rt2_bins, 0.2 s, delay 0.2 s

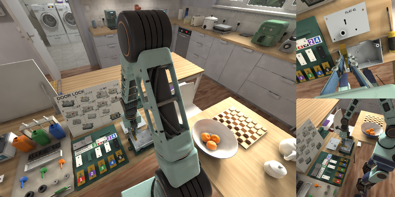R 395 43 96, 0 1 -100, 9 -100 -1, 14. Base. Camera -3 104 771, 67 -27 -69, -37 -93 0

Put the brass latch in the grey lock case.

0 128 128 127 128 128 129 254 128 128 128
